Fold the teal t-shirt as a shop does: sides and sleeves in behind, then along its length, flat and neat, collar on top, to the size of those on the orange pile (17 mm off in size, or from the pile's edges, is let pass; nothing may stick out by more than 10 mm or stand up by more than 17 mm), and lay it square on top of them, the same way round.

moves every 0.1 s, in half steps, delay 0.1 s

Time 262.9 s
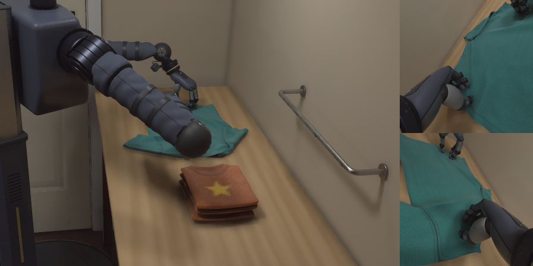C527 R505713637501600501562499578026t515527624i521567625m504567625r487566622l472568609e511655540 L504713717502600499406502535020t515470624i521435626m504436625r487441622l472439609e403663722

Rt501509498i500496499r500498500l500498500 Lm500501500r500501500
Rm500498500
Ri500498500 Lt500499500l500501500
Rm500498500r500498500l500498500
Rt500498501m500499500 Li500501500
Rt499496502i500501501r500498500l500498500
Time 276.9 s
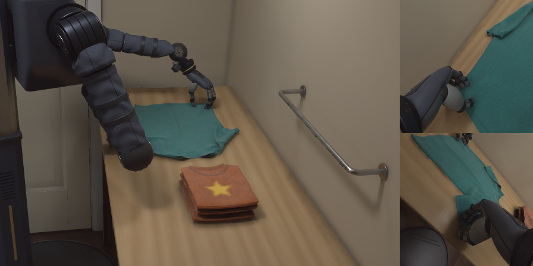C527 R452712633491600496590510542032t515523624i521571625m504570625r487571622l472572609e474676555 L520713722500600500402500521033t515478624i521430625m504430625r487429622l472427609e420649718

R495502497i500499500 L504508505t499499500
Rm500501500
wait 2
Lt499498500i501500500
R500504500i501500500 L501506504m500499500
R502504499 L504506507
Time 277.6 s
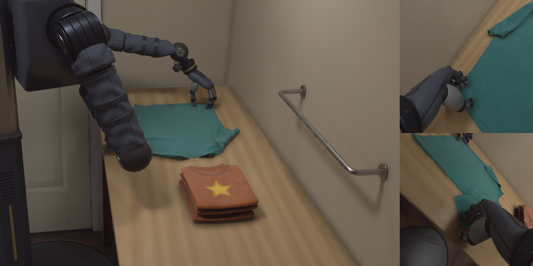C527 R451712632491600496590510542032t515523624i521570625m504570625r487571622l472572609e473677555 L521713723500600500402500521033t515477625i521429625m504429626r487429622l472427609e421649717

R500502497 L507506508
R499502496 L507506508
R500504494 L505506506i499500501
L504506507i499500500
R502504496 L505504509
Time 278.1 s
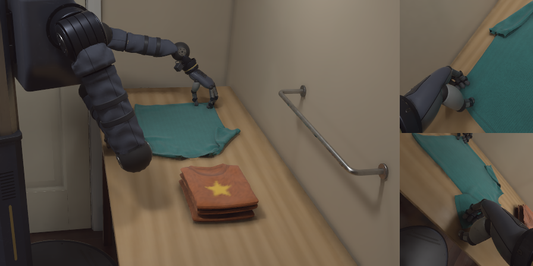C527 R451712631491600496590510542032t515523624i522570625m504571625r487571622l472572609e473677554 L522713724500600500402500521033t515477625i521429626m504429625r487429622l472427609e423648717

R500504494i499500500 L505506509m501500500
L505506509t498500499
R499504496 L504506507
R500504497 L504506505
Lt498500500
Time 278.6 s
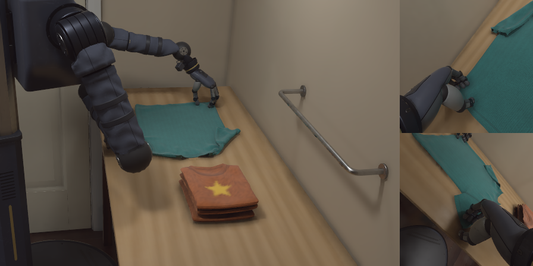C527 R451712630491600496590510542032t515523624i521570625m504571625r487571622l472572609e473676553 L523713726500600500402500521033t515477624i521429625m505429625r487429622l472427609e425647716

Rm500499500 Lm499500500
L500504503
Ri500500501 L501500502t499497500i500503500m499503500r500503500l501503500
L501492502t500487497i500507499m500504499r500505500l501505500
L497486503t502473492i500514497m500507498r500505500l500505500
Ri500501500 L486482499500498500500t503469488i500516495m501509497r500505500l500505500
L472480492500496500500t502482494i500510497m500507498r500504500l500504500
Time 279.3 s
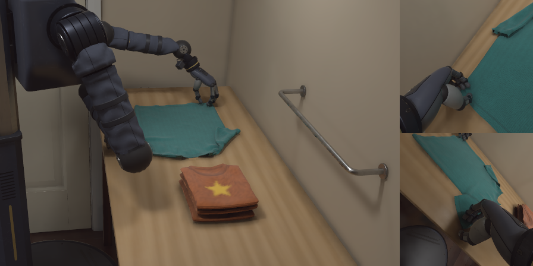C527 R451712630491600496590510542031t515523624i521569626m504570625r487571622l472572609e473676553 L523711726500600500402500520008t516460620i521439623m504435624r487434622l472432609e425647716

Ri500502500 L464480492500494500500t498520507i500490503m500496502r500497500l500497500
L469484492
Rm499501500 Lt499521506
L499498498500500500500
hold
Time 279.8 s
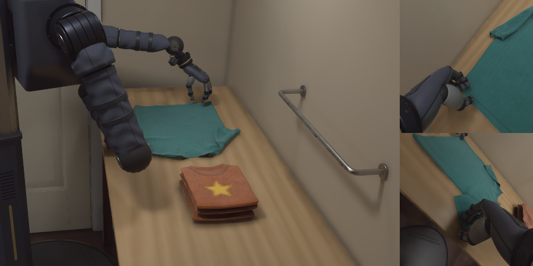C527 R451712630491600496590510542032t515523624i521570625m504570625r487571622l472572609e473676553 L516707724500600500401500517026t515473624i521433625m504433625r487432622l472430609e415648722

Ri500502500
R500500500500500500500m500500501
hold
Rm501500501
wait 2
Rm500501500 L486494496500498500500
L471488491500496500500
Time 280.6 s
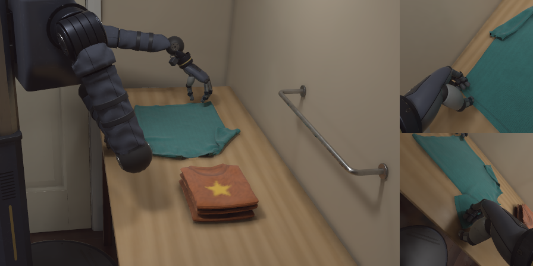C527 R451712630491600496590510542033t515523624i521571625m504570626r487571622l472572609e473676553 L517707724500600500402500517027t515474624i521432625m504432625r487431622l472430609e415648722

L458486488500494500500
Ri501500500 L456484488500494500500
L450486488500494500500
L447486485500494500500
L443488483500492500500
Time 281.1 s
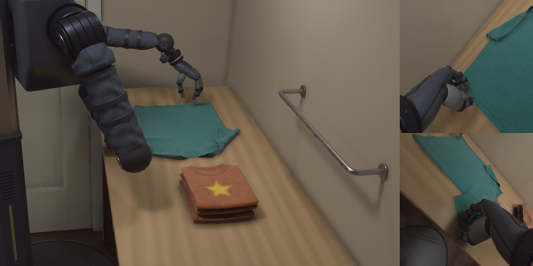C527 R451712630491600496590510542033t515523624i522571625m504570625r487571622l472572609e473676553 L506703721501600501401501512027t515474624i521432625m504432625r487431622l472430609e403650727

L440490483499492498500
Ri499500500 L439494484497492500500
L439496484498492501500
Ri499499500 L438500482500492500500
L438502482500490500500
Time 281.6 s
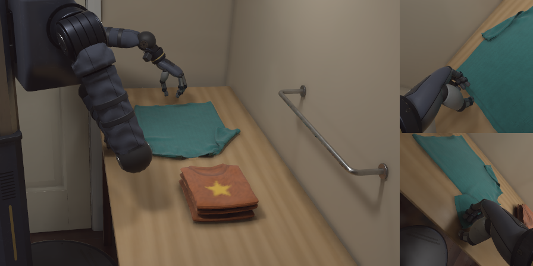C527 R451712630491600496590510542033t515523624i521571625m504570625r487571622l472572609e473676553 L490701717501600500400501505027t515474624i521432625m504432625r487431622l472430609e387650731

Rm500501500 L440506483500490500500
L443510483500492500500
L444514484498494501500
L447514485498494501500
L451516486500492500500
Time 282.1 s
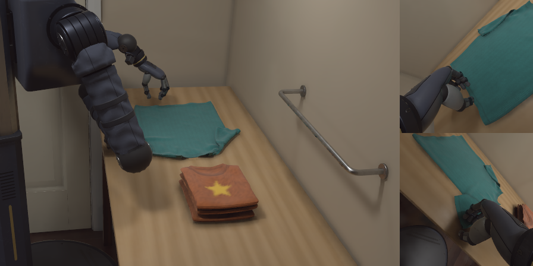C527 R451712630491600496590510542032t515523624i521570625m504571625r487571622l472572609e473676553 L474703712502600500400502497027t515474624i521432625m504432625r487431622l472430609e371649731

L457516487500492500500
Ri501500501 L462516490
L469514492500496500500
L482508494
Rm500499500
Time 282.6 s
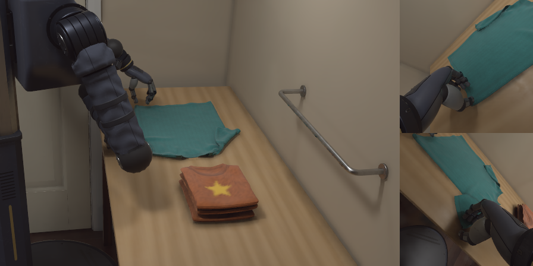C527 R451712630491600496590510542032t515523624i521570626m504571625r487571622l472572609e473676553 L463707709502600500400502491027t515474624i521432625m504432625r487431622l472430609e361648730

Ri500501500 L500500500
hold
Ri500501499
L500502500
R499502498500500497500 L500506500e503496503
R499502498502500496500 L499508498500498500500
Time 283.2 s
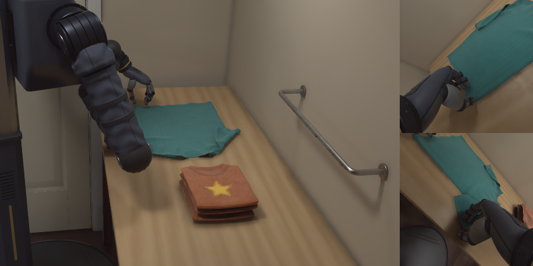C527 R451712630492600496590509542032t515523624i521570625m504570625r487571622l472572609e473676553 L462708709502600500400502491027t515474624i521432625m504432625r487431622l472430609e361648730

R497500500502500496500 L498508501
R499500498503500495500i499501500m500501500 L497510500
R500502500503500495500 L499510498500498500500
R500502500503500495500i500500501 L499510498
R497502500503500495500i500499500 L499510498
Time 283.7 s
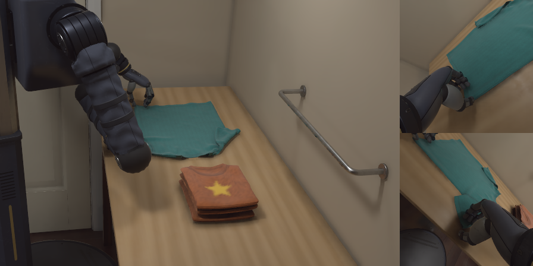C527 R451713630496600498590504543033t515523624i521571625m504571625r487571622l472572609e473676552 L462710709502600500401502489027t515474624i521432625m504432625r487431622l472430609e361648729

R499500498502500496500 L499510498500498500500
R500500500502500496500 L499510498
R500500500502500496500m500499500 L498508501501498502500
R500502500502500496500 L498506501
hold
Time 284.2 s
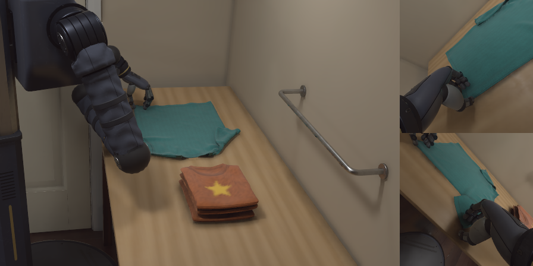C527 R451713630501600500590499543032t515523624i521570625m504571625r487571622l472572609e472677552 L461713709501600501401502488027t515474624i521432625m504432625r487431622l472430609e361650728

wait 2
L500502500
R499502498 L500504500
R499506498m500501500
R500506500 L500504500
R500506500
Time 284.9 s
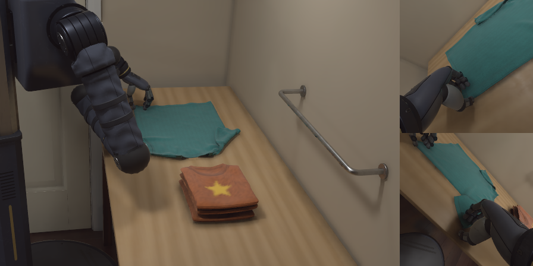C527 R451713630502600501590498543032t515523624i521570625m504570625r487571622l472572609e472677552 L462713709502600501401502487027t515474624i521432625m504432625r487431622l472430609e361650728

L500506500498500501500
Lm500499500
Rt501500500i501501501m500501501
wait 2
Li501499500m500499501
Rt500505500i500495500m500496500r500495500l500495500 Lt500495500i500504500m500504500r500505500l500505500
R503506500 L503506500
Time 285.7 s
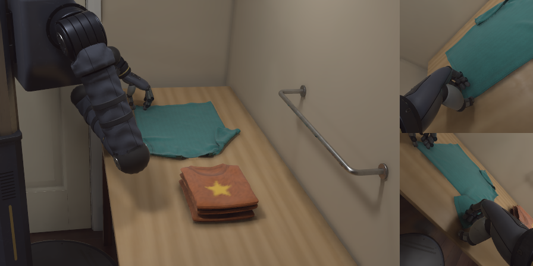C527 R451713630502600501590498543032t515523624i521570626m504570625r487571622l472572609e472677552 L462713709502600500401502487027t515475624i521433625m504433625r487431622l472430609e361650728

R504506502i500494500m500495500r500495500l500495500 Li500504500m500504500r500506500l500505500
R504504502t500504500i500494500m500495500r500495500l500494500 L503506500t500496500i500505500m500504500r500506500l500505500
R504504502t500504500i500494500m500496500r500495500l500494500 Lt500496500m500504500r500506500l500505500
R504506502i500494499m500496500r500495500l501494500 L503506500t500496500i500504500m500504500r500506500l500505500
R504506502t500504500i500493499m500495500r500494500l501494500 Lt500496500i500505500m500504501r500506500l500505500
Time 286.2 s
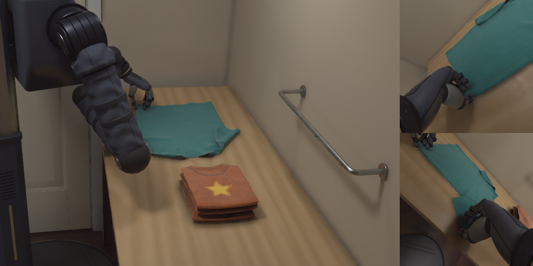C527 R452713631502600501590498543019t515530624i521563626m504564625r487563622l472564610e472677552 L463713709502600500401502487015t515468624i521438625m504439625r487440622l472437609e362650728

R504504502t500504500i500494500r500494500l500494500 L503508500t500496500i500505500m500504501r500506500l500505500
R504504502t500504500m500496500r500494500l500494500 Lt500496500i500505500m500504500r500506500l501505500
R504504502t500504500i500495500m500496500r500494500l500494500 L500508500t500495500i500505500m500505500r500506500l501505500
R504506502t499504500i500494500m500496500r500494500l500494500 L500506500t500495500i500505500m500505500r500506500l500505500
R504506502t499505500i500494500m500496500r500494500l500494500 L503508500t500495500i500506500m500505500l500504500
